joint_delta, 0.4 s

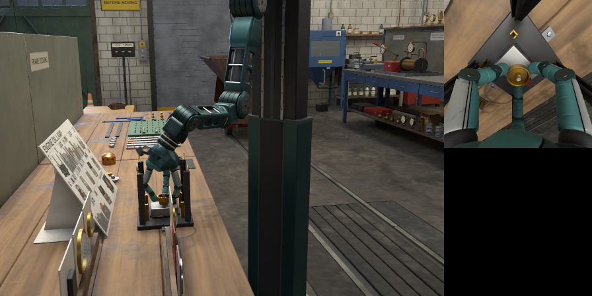R joints -8 9 87 -26 -65 -147, 486 1 73, -4 -10 -99, -93 38 0, 39, tips 0 -27 152, 24 14 152, -25 14 152. Torso joints 826. Base. Camera 1306 969 517, -73 -65 -23, -66 75 -1

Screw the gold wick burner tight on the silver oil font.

R477594365360277915481t500509497i488493495m511493496
